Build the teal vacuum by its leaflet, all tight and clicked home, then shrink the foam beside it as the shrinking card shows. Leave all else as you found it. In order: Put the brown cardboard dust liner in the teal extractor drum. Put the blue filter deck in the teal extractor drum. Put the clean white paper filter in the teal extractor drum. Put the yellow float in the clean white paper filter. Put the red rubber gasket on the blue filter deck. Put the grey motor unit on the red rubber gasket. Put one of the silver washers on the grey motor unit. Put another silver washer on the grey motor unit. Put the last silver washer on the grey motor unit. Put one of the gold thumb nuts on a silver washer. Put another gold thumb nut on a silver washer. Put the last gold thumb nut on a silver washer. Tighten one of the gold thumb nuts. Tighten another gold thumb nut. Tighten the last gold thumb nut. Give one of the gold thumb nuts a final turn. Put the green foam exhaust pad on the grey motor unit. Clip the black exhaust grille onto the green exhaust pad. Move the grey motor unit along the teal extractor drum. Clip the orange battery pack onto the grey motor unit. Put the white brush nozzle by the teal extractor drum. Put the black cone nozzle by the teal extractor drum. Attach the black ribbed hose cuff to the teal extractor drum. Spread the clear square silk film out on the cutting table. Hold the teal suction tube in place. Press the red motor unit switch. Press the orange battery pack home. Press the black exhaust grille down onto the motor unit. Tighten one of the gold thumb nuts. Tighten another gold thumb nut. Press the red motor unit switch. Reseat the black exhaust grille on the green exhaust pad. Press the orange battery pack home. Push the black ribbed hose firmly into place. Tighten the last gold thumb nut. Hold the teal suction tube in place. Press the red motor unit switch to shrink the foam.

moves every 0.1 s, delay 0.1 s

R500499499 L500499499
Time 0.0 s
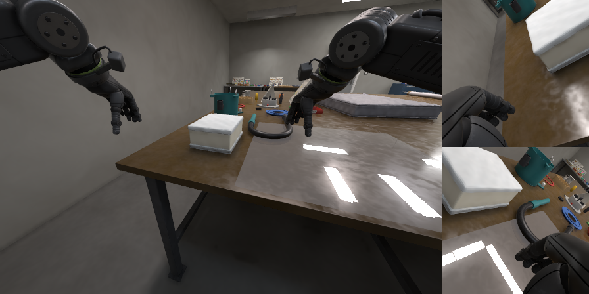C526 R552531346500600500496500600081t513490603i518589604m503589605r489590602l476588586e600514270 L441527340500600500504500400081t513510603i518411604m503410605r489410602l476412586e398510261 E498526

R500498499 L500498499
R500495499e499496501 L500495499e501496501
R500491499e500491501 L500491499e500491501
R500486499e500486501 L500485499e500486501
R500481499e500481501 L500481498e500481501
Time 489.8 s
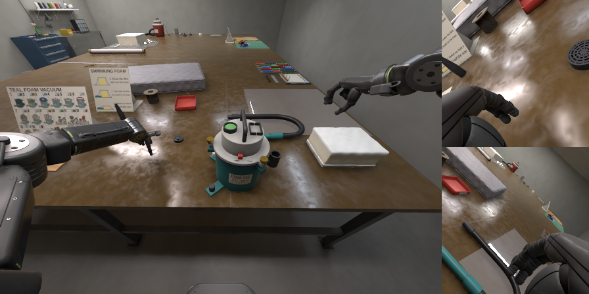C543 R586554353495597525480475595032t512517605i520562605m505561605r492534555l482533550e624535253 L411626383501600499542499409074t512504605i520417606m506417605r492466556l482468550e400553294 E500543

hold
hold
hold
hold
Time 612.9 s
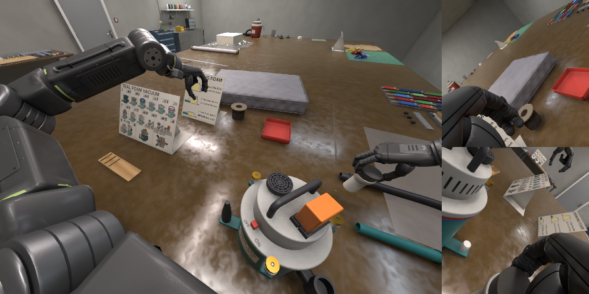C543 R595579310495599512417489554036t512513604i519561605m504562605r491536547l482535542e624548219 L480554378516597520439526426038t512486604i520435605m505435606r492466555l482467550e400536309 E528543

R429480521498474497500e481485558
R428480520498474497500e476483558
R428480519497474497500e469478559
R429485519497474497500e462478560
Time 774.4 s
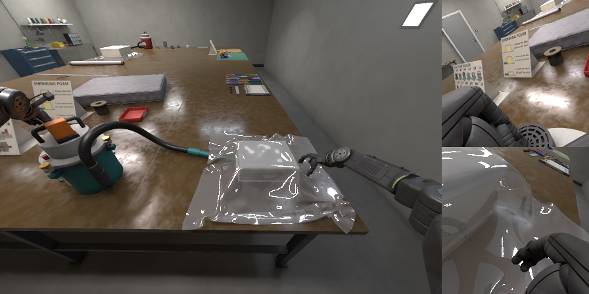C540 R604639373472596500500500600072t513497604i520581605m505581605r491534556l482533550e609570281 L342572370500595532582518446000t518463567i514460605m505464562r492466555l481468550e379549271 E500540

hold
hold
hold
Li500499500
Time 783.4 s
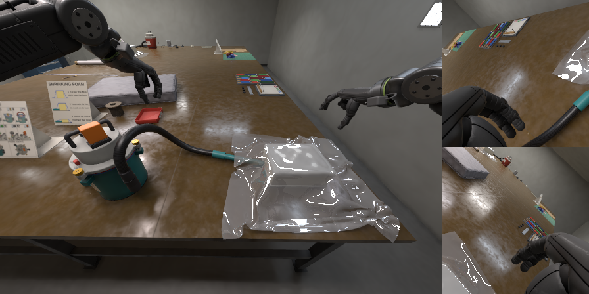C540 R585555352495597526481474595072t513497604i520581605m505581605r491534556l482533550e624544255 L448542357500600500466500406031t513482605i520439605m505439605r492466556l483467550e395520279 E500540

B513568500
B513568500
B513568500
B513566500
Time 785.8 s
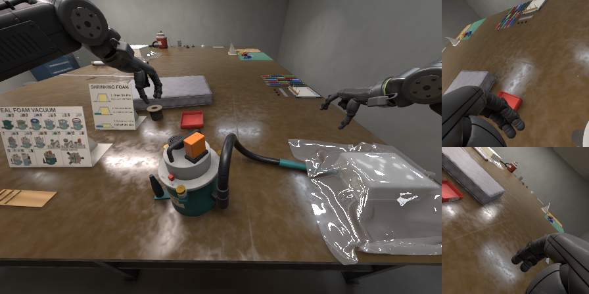C540 R586555351495597525481474595072t513497604i520581605m505581605r491534556l482533550e624544255 L448542357500600500465500406031t513482605i520439605m505439605r492466556l483467550e395520279 E500540

L498571499e486526501
L498576499e487526501
L498576498e490525502
L499571497
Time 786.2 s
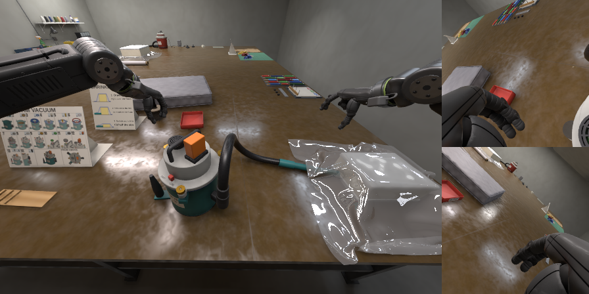C540 R586555351495597525481474595072t513497604i520581605m505581605r491534556l482533550e625544255 L448563357500600500466500406031t513482605i520439605m505439605r492466556l483467550e391528279 E500540

L500549497
L500525498
hold
hold
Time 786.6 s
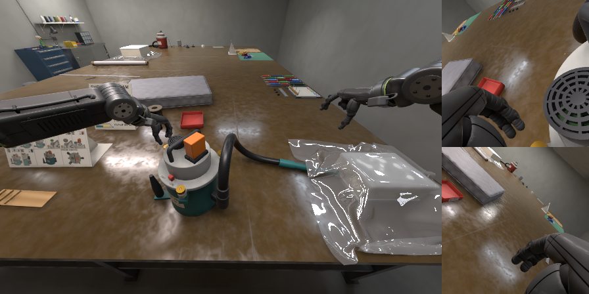C540 R586555351495597525481474595072t513497604i520581605m505581605r491534556l482533550e625544255 L448581357500600500466500406031t513482605i520439605m505439605r492466556l483467550e389534279 E500540

hold
L499508499
L500515500
L500518500
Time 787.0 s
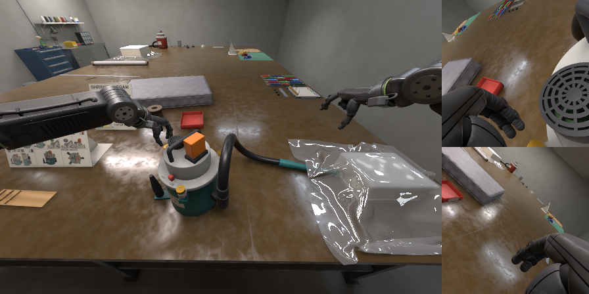C540 R586555351495597526481474595072t513497604i520581605m505581605r491534556l482533550e625544255 L448583357500600500465500406031t513482605i520439605m505439605r492466556l483467550e389535279 E500540

L500515500
L500511499
L499510499
hold
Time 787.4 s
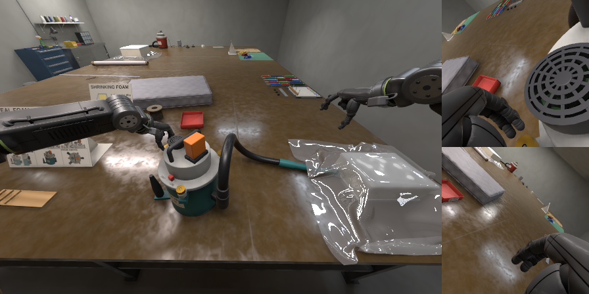C540 R586555351495597525481474595072t513497604i520581605m505581605r491534556l482533550e625544255 L448588357500600500465500406031t513482605i520439605m505439605r492466556l483467550e389537280 E500540

L499503499
hold
hold
Lt500496500i500502500m500502500
Lt500494500i500508500m500508500
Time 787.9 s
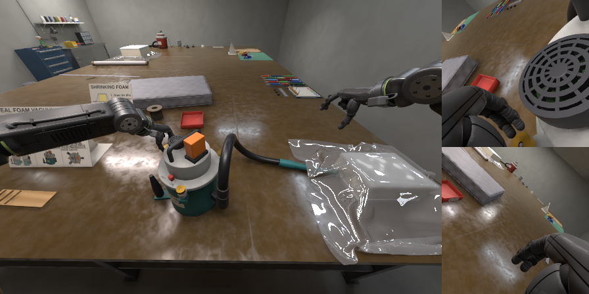C540 R586555351495597525481474595072t513497604i520581605m505581605r491534556l482533550e625544255 L448590357500600500465500406030t513482605i520439605m505439605r492466556l483467550e389538280 E500540

Lt500494500i500510500m500510500
Lt500494500i500505500m500505500
Lt500492498i500503499m500502499
Lt502477491i499509496m500509495r500500498l500500498
Lt504466483i498516493m499515492
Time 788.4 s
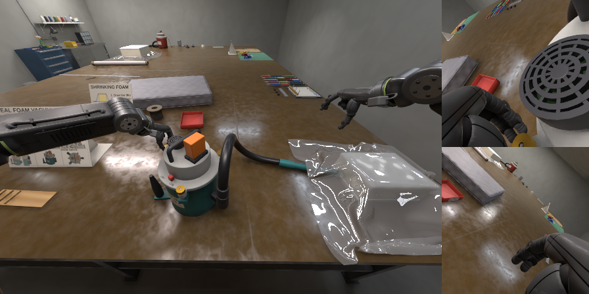C540 R586555351495597525481474595072t513497604i520581605m505581605r491534556l482533550e625544255 L448590357500600500465500406020t513478605i520445606m505445606r492466556l483467550e389538280 E500540

Lt504466483i497517493m499516492r500500497l500500498
L500499499500502500500t505465482i497518493m499517492l500500498
L500499500500512500500t505465481m500518491r500500498
L499499500500523500500r500500498l501500498
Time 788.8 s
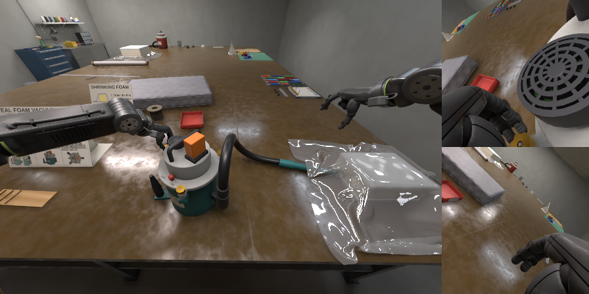C540 R586555351495597526481474595072t513497604i520581605m505581605r491534556l482533550e625544255 L448590357500600500465500406016t512475604i520447605m504445605r492466553l482467548e388538280 E500540

L499499500500532500500t505467483i496514494m501516492r500500498
L500499500500536500500t503470486i496513495m501515493r500500498l500499498
L501499499500537500500t500472487m501513494r500500498l500500498e504511508
L501499499501537500500t497474488i497514495r500500498l500500498
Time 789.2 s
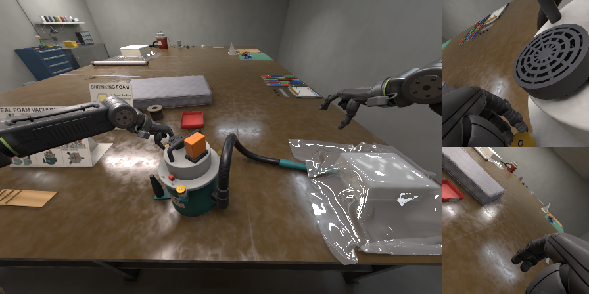C540 R586555352495597525481474595072t513497604i520581605m505581605r491534556l482533550e625544255 L448590357500600499437499422015t518474604i521446605m503447604r492467551l483467545e388541281 E500540

L501499499501537500500t494477491i497512496m501510496r500499498l500499498
L500499498500535499500t492482493i498510497m502507497l500499499
L500499498500525499500t490479491i498512496m502508496
Lt489476489i499514495m501509495r500499499l500499499
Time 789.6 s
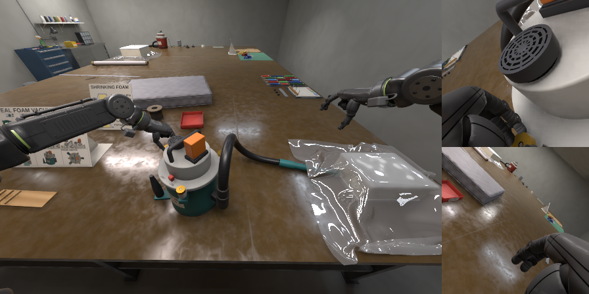C540 R586555351495597525481474595072t513497604i520581605m505581605r491534556l482533550e625544255 L448590357499600500411500455014t521474604i519446605m503448604r492466548l482466543e390545284 E500540

Lt488474488i498515494m501511494
Lt488472487i498516494m501512494
Lt488472486i498516494m501513494r499499499
Lt487471485m501514493
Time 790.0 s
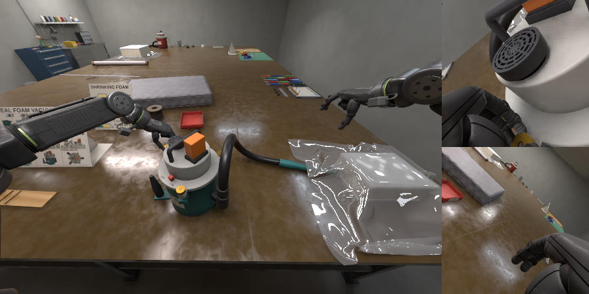C540 R586555351495597525481474595072t513497604i520581605m505581605r491534556l482533550e625544254 L448590357500600500406500465013t522473603i519446605m504447604r492465547l482465542e391546285 E500540

Lt493485495i499508498m501507497
Lt500501500i499499500m500501500r501501501
Li499498500m500499500
Lt500502500i499498500m500498500
Lt499502500i500498500m500497500
Lt499502500i500497500m500497500
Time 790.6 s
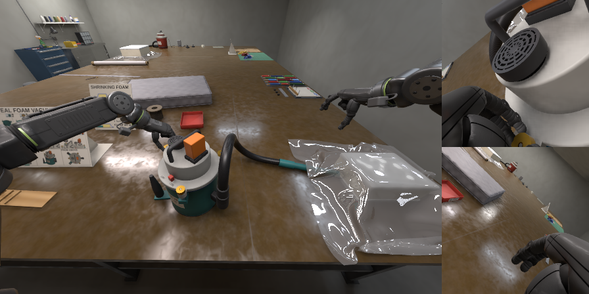C540 R586555351495597525481474595072t513497604i520581605m505581605r491534556l482533550e625544255 L448590357500600500406500465017t523475604i520444605m503446604r492465547l482465542e391546285 E500540

Lt495507500i500494500m501494500r499500502l500502502
Lt493507501i500496500r499501503l500502504
Lt493505501m501496501r499499504l500501503
Lt495503501m501499501r500500505l501501505
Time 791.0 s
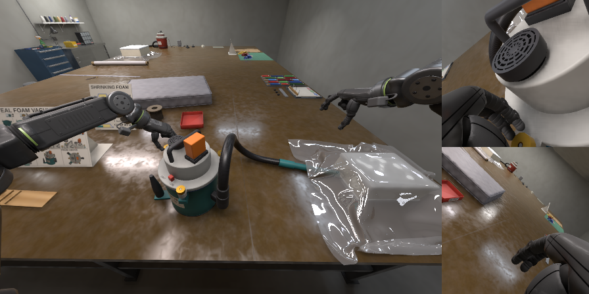C540 R586555351495597525481474595072t513497604i520581605m505581605r491534556l482533550e625544255 L448590357500600500406500466028t519480604i520439605m504440605r492466549l482467544e391546286 E500540

Lt496501500
Lm501500500r500501503
hold
Lr500500501l500500501
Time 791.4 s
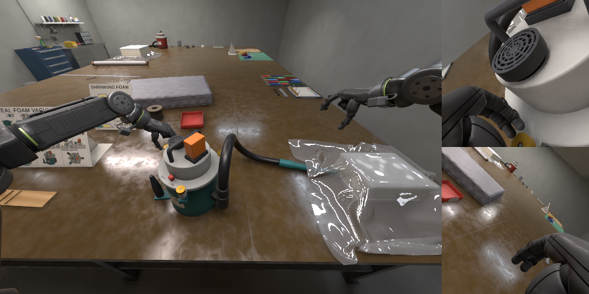C540 R586555351495597525481474595072t513497604i520581605m505581605r491534556l482533550e625544255 L448590357500600500406500466031t513483604i520439605m505439605r492466555l482468549e392546286 E500540

L500496499r500500501
L500491499
L500483499
L499474499e504488502
L499474499
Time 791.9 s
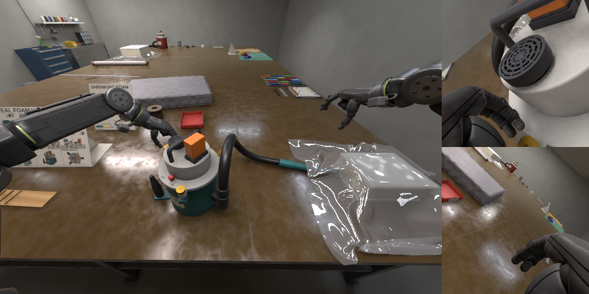C540 R586555351495597525481474595072t513497604i520581605m505581605r491534556l482533550e625544255 L448586357500600500406500466031t513483604i520439605m505439605r492466555l482468550e392546286 E500540

L500482499
L500492498
hold
hold
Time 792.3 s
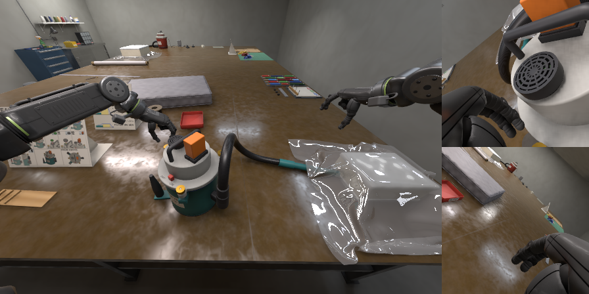C540 R586555351495597526481474595072t513497604i520581605m505581605r491534556l482533550e625544255 L448581357500600500406500466031t513483604i520439605m505439605r492466555l482468550e392542286 E500540

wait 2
L501474496500501500500
L504451490500502500500
L512441474500506500500e501476494
L520447458500509501500e497477489
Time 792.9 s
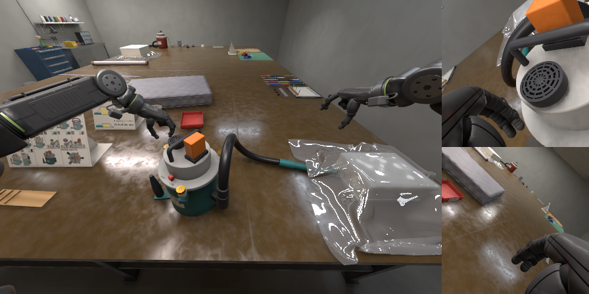C540 R586555351495597525481474595072t513497604i520581605m505581605r491534556l482533550e625544255 L449574356500600500406500467031t513483604i520439605m505439605r492466555l482468550e393540285 E500540

L526456445500512500500e493481485
L530465438500513500500e492486485
L531474434499514500500e492490486
L532483432499514500500e493493488
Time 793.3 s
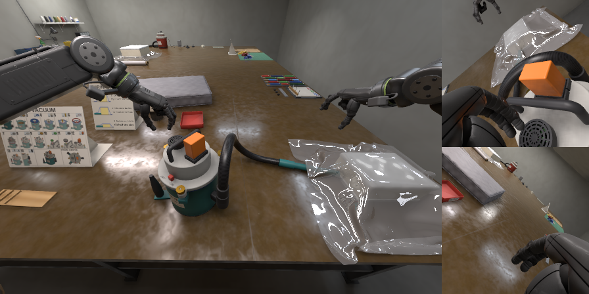C540 R586555351495597525481474595072t513497604i520581605m505581605r491534556l482533550e625544255 L457558341500600501402500478031t513483604i520439605m506439605r492466555l482468550e390533281 E500540

L531498432499514500500e492498489
L529516437499514500500e492503491
L522539452499511500500e492512495
L513558470e491520497
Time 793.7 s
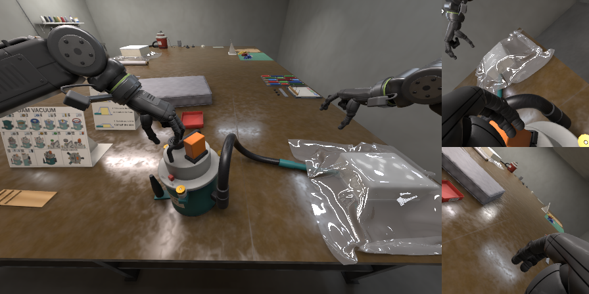C540 R586555352495597525481474595072t513497604i520581605m505581605r491534556l482533550e625544255 L467556319499600501400499494031t513483604i520439605m506439605r492466555l482468550e387532276 E500540

L506568484499503499500e491526499
L502566491e493525500
L501545494
L500523496
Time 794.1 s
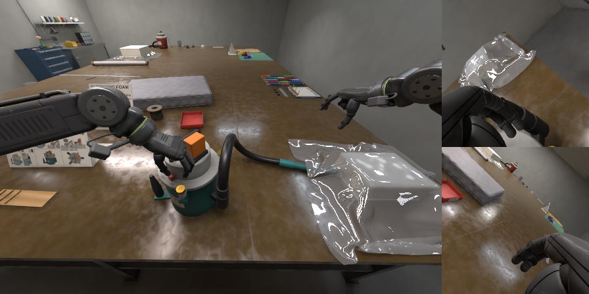C540 R586555352495597525481474595072t513497604i520581605m505581605r491534556l482533550e625544255 L471576311499600501400499500032t513483604i520439605m506439605r492466555l482468550e385539275 E500540

hold
L500501498500501500500
hold
hold
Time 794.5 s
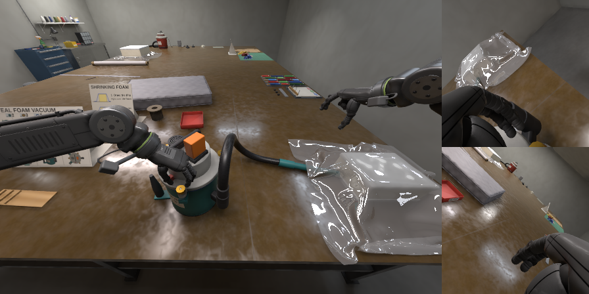C540 R586555352495597526481474595072t513497604i520581605m505581605r491534556l482533550e625544255 L471582310499600500400499500032t513483604i520439605m506439605r492466555l482468550e384541275 E500540

hold
L499508499
L498515499500499499500
L498517499
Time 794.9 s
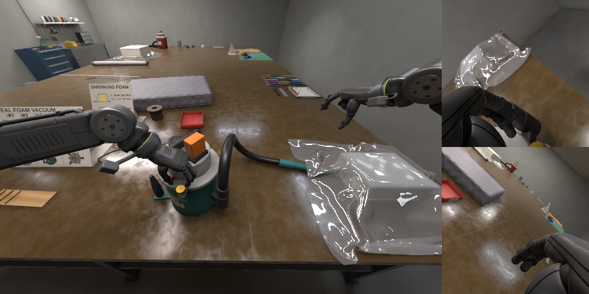C540 R586555352495597525481474595072t513497604i520581605m505581605r491534556l482533550e625544255 L471583310499600500400499501032t513483604i520439605m506439605r492466555l482468550e384541276 E500540

L499514499
L499511499500500500500
L500510499
hold
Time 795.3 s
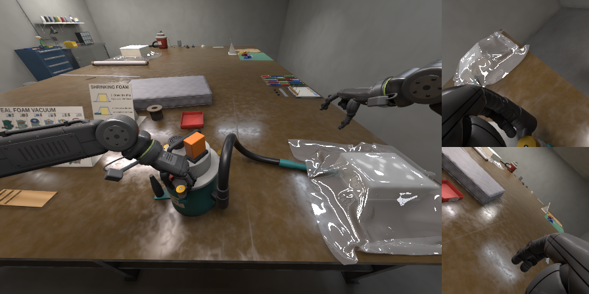C540 R586555352495597526481474595072t513497604i520581605m505581605r491534556l482533550e625544255 L471588310500600500400500500032t513483604i520439605m506439605r492466555l482468550e384544276 E500540

hold
Ll500499501
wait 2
Lt500495500i500505500m500506500
Lt500489500i500510500m500511500
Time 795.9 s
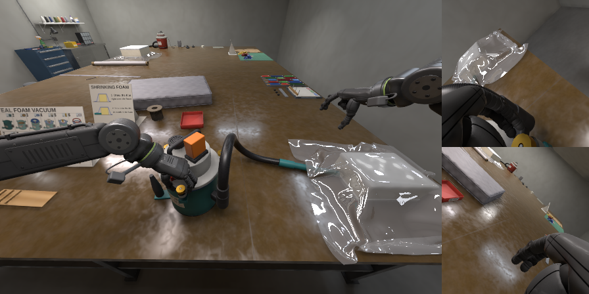C540 R586555352495597526481474595072t513497604i520581605m505581605r491534556l482533550e625544255 L471590311500600501400500500031t513483604i520439605m506439605r492466556l483467550e384544276 E500540

Lt500491499i500503500m500504499r500500499l500500499
Lt502478493i499509497m499509496r500500498l500500498
Lt504466484i498513494m499514492r500500497
Lt504464481i498515494m499516492l500500498
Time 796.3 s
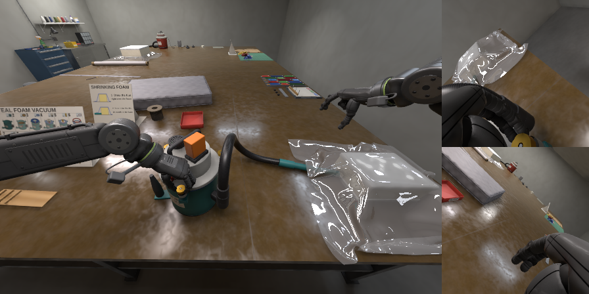C540 R586555352495597526481474595072t513497604i520581605m505581605r491534556l482533550e625544255 L471590311500600501400500500019t513477604i520446605m505445605r492466555l482467550e384544276 E500540

Lt504463481i498517494m499518492r500500498l500500498
Lt504464481r500500498
L501499500500506500500r500500498l500500498
L501500500500518500500t503465482i498515494r500500498
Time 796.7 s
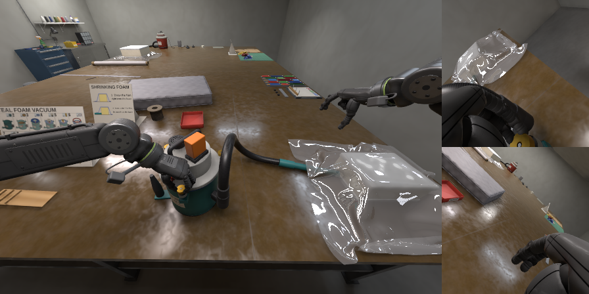C540 R586555352495597526481474595072t513497604i520581605m505581605r491534556l482533550e625544255 L471590310500600500400500501016t514475604i520447604m503447604r492466552l482467547e384544276 E500540

L501500501500528500500t503467483i498514494m502515492r500500498l500500498
L501500500500534500500t501469485i498513495m502514493r500500498e516502521
L501499500500536500500t499471486m502512494r500500498l500499498
L501499499500537500500t495472487m502511495r500499498
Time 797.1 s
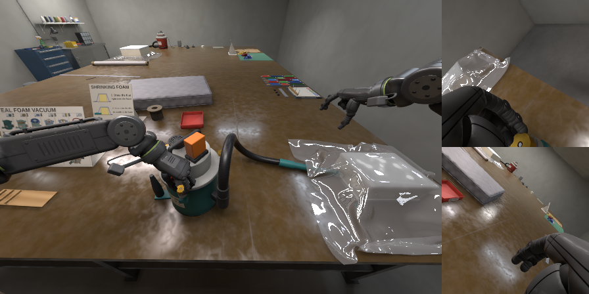C540 R586555352495597525481474595072t513497604i520581605m505581605r491534556l482533550e625544255 L471590311500600500405500532015t519475604i520446605m503448604r492466549l482467545e388545282 E500540

L500499498500538500500t493473488e522497523
L500499498500538500500t490473488l500499499e524488522
L500499498500531500500e523482518
L499499498500519500500t488473488m500510496r500499499
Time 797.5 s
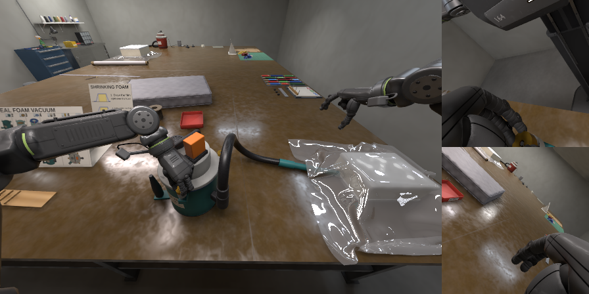C540 R586555351495597525481474595072t513497604i520581605m505581605r491534556l482533550e624544255 L471590310500600500424500565015t522475604i520446605m504448604r492466548l482465544e393544287 E500540

L499499498500509500500
Lt485473488m501509496
hold
Lt484474488i497514495r499499500
